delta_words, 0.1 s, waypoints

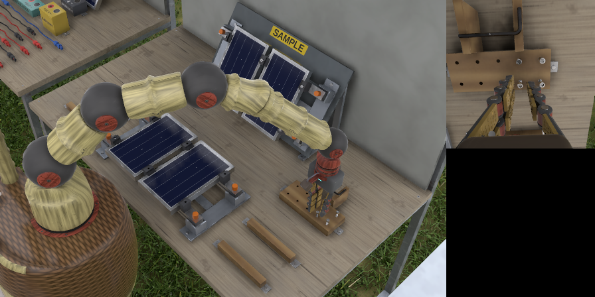R 283 1405 1082, -1 100 0, 67 1 -74, 22. Base. Camera 1475, 0 73 69, 100 0 0

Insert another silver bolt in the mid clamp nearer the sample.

R right 1 down 10 tipaway 0 B500499500
